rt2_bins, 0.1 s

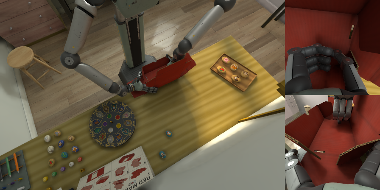R 412 -119 21, -3 94 -33, 99 7 12, 126, tips 0 -100 128, 23 102 129, 0 99 131, -23 98 132. L 440 56 14, -1 -7 -100, 4 100 -7, 0, tips 0 -6 140, 23 -11 109, 0 -11 108, -23 -11 108. Base. Camera 804 -358 976, -31 13 -94, 49 87 -4

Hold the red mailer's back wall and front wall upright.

0 129 129 129 130 132 123 0 128 131 130 128 128 128 128 125 130 128 125 130 128 128 128 128 128 128 204 128 128 128 128 128 128 128 128 128 128 128 128 128 128 128
